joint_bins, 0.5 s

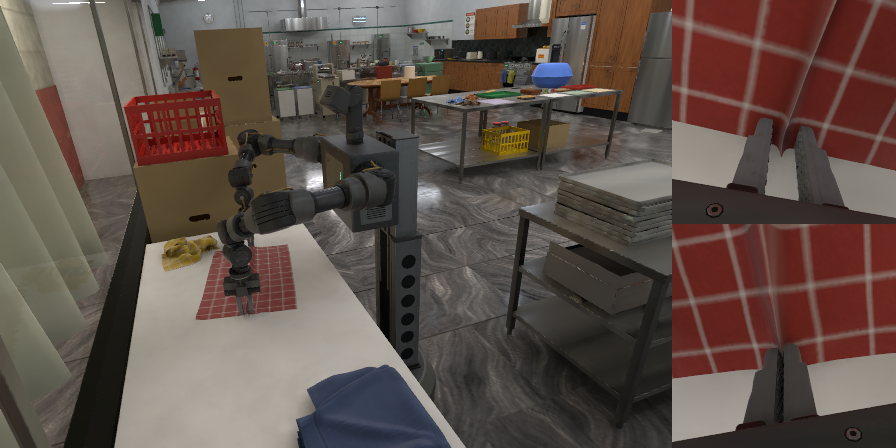R joints 97 42 -117 119 -60 -4 79, 448 -249 831, 2 14 -99, 100 -10 0, 3. L joints 97 25 -120 98 -62 2 -117, 524 215 814, 0 0 -100, -99 15 0, 20. Torso joints 694. Base. Camera 553 1417 1604, -26 -88 -40, -95 30 -5

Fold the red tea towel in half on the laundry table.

128 128 128 128 128 128 128 13 128 128 128 127 128 130 127 13 128 128 128 128
